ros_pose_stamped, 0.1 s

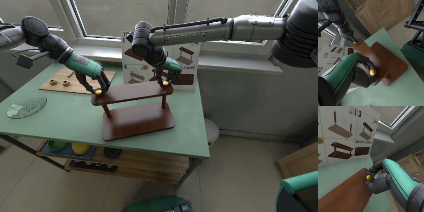R 536 -132 171, 1 0 -100, 44 -90 0, 19, tips 15 29 124, 24 63 125, 6 63 125, -10 43 56, -22 42 51. L 529 133 171, 2 0 -100, 15 99 1, 18, tips 16 -31 124, 24 -65 125, 6 -62 124, -10 -43 56, -22 -42 51. Base. Head -11 41. Camera 137 -16 492, 65 -15 -75, -20 -98 3
right_pose: {position: {x: 0.5362, y: -0.1324, z: 0.1711}, orientation: {x: 0.974, y: 0.228, z: 0.005, w: 0.001}}
right_gripper: {position: 0.0187}
right_thumb: {thumb_x: 0.0153, thumb_y: 0.0293, thumb_z: 0.1239}
right_index: {index_x: 0.0238, index_y: 0.0630, index_z: 0.1253}
right_middle: {middle_x: 0.0065, middle_y: 0.0630, middle_z: 0.1246}
right_ring: {ring_x: -0.0100, ring_y: 0.0426, ring_z: 0.0559}
right_little: {little_x: -0.0218, little_y: 0.0418, little_z: 0.0506}
left_pose: {position: {x: 0.5295, y: 0.1325, z: 0.1707}, orientation: {x: 0.077, y: 0.997, z: 0.003, w: 0.008}}
left_gripper: {position: 0.0176}
left_thumb: {thumb_x: 0.0160, thumb_y: -0.0305, thumb_z: 0.1239}
left_index: {index_x: 0.0243, index_y: -0.0646, index_z: 0.1255}
left_middle: {middle_x: 0.0065, middle_y: -0.0616, middle_z: 0.1238}
left_ring: {ring_x: -0.0100, ring_y: -0.0433, ring_z: 0.0558}
left_little: {little_x: -0.0218, little_y: -0.0418, little_z: 0.0511}
base: {forward: 0.0000, left: 0.0000, turn_left: 0.000}
head: {pan: -0.200, tilt: 0.720}

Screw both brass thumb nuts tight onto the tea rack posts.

right_pose: {position: {x: 0.5345, y: -0.1331, z: 0.1714}, orientation: {x: 1.000, y: 0.001, z: 0.002, w: 0.003}}
right_gripper: {position: 0.0038}
right_thumb: {thumb_x: 0.0173, thumb_y: 0.0424, thumb_z: 0.1204}
right_index: {index_x: 0.0221, index_y: 0.0556, index_z: 0.1234}
right_middle: {middle_x: 0.0064, middle_y: 0.0582, middle_z: 0.1229}
right_ring: {ring_x: -0.0102, ring_y: 0.0428, ring_z: 0.0556}
right_little: {little_x: -0.0213, little_y: 0.0416, little_z: 0.0508}
left_pose: {position: {x: 0.5298, y: 0.1311, z: 0.1712}, orientation: {x: 0.301, y: 0.954, z: 0.001, w: 0.004}}
left_gripper: {position: 0.0026}
left_thumb: {thumb_x: 0.0163, thumb_y: -0.0416, thumb_z: 0.1208}
left_index: {index_x: 0.0227, index_y: -0.0555, index_z: 0.1231}
left_middle: {middle_x: 0.0063, middle_y: -0.0581, middle_z: 0.1226}
left_ring: {ring_x: -0.0103, ring_y: -0.0427, ring_z: 0.0560}
left_little: {little_x: -0.0214, little_y: -0.0418, little_z: 0.0511}
base: {forward: 0.0000, left: -0.0001, turn_left: 0.000}
